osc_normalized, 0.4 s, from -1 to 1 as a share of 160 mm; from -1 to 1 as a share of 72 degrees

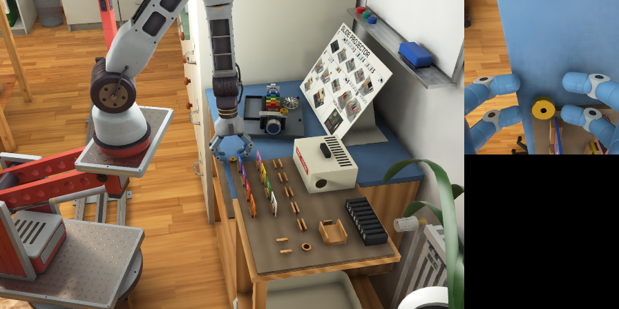R 608 78 7, 9 -18 -98, 94 33 3, 38, tips 18 -27 131, 18 27 130, -18 27 130, -18 -27 131. Base. Camera 821 -1081 924, -14 78 -61, 99 17 -1

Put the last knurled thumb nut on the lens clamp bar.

[0.004, -0.001, -0.018, 0.000, 0.000, 0.000, 0.45, 0.000, 0.018, 0.000, 0.000, -0.019, -0.001, 0.000, -0.018, 0.000, 0.000, 0.018, 0.000, 0.000, 0.000, 0.000]
